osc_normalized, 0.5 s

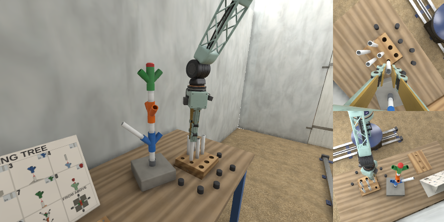R 890 -151 194, 1 2 -100, -70 71 0, 20. Camera 511 494 534, 63 -73 -27, -75 -66 1

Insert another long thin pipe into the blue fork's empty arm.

[0.111, 0.016, 0.468, 0.496, -0.156, -0.074, 1.00]
